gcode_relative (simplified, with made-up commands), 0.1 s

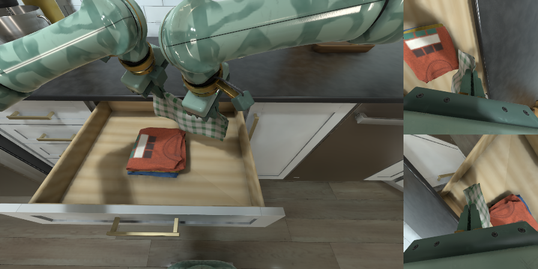R 489 -31 240, 34 -21 -92, -79 46 -40, 3. L 575 122 240, 41 -7 -91, 80 -46 40, 3. Base. Head 0 50. Camera 193 0 504, 64 0 -77, 0 -100 0

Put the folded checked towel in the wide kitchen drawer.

T1 G91 G1 X-8.4 Y-3.0 Z-0.6 A0.6 B0.9 C-2.9 S0.4
T2 G91 G1 X-1.1 Y-8.0 Z-0.8 A0.7 B1.4 C-3.0 S0.4
